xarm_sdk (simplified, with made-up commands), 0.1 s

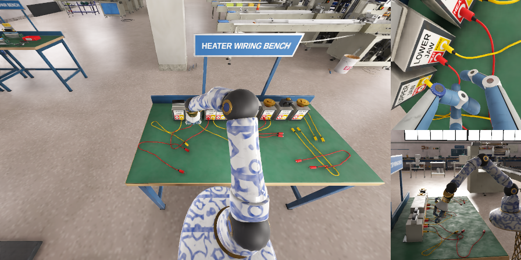R 654 164 81, 45 -1 -89, -89 -2 -45, 26, tips 0 28 102, 15 9 147, -15 9 146. Base. Head 0 49. Camera 18 151 711, 66 0 -75, 0 -100 0
arm.set_servo_cartesian([653.6, 164.1, 80.9, -153.1, -1.3, -89.3])
arm.set_gripper_position(155)
arm.move_thumb(0.0, 28.2, 102.4)
arm.move_index(15.1, 8.5, 146.7)
arm.move_middle(-15.0, 8.6, 146.3)
base.move(0.0, 0.0, 0.0)
head.move(0.0, 48.7)

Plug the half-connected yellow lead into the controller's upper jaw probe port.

arm.set_servo_cartesian([650.6, 165.5, 80.8, -153.1, -1.3, -89.3])
arm.set_gripper_position(152)
arm.move_thumb(0.0, 28.0, 102.9)
arm.move_index(14.9, 8.5, 146.1)
arm.move_middle(-14.9, 8.7, 146.3)
base.move(0.0, 0.2, 0.0)
